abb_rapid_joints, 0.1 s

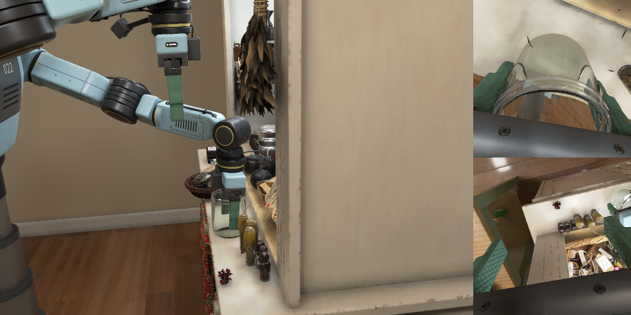R joints 108 42 -92 99 -75 98 -122, 445 -197 338, 0 0 -100, 0 100 0, 110. L joints 64 -7 -65 32 56 -85 -138, 544 19 20, -8 0 -100, 11 -99 -1, 83. Torso joints 359. Camera 460 -959 485, 11 95 -31, 99 -12 -4
T_ROB_R: MoveAbsJ [108.4,41.8,-91.8,99.3,-74.6,98.0,-121.5], vmax, fine, tool0;
T_ROB_R: g_MoveTo 110.0;
T_ROB_L: MoveAbsJ [63.9,-7.2,-65.1,32.0,55.6,-85.4,-137.7], vmax, fine, tool0;
T_ROB_L: g_MoveTo 83.5;
Set_torso [358.9];

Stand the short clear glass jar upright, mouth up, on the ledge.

T_ROB_R: MoveAbsJ [106.5,42.6,-92.6,101.3,-77.2,95.7,-120.9], vmax, fine, tool0;
T_ROB_R: g_MoveTo 70.0;
T_ROB_L: MoveAbsJ [64.5,-8.0,-64.9,30.2,55.8,-85.5,-138.6], vmax, fine, tool0;
T_ROB_L: g_MoveTo 102.5;
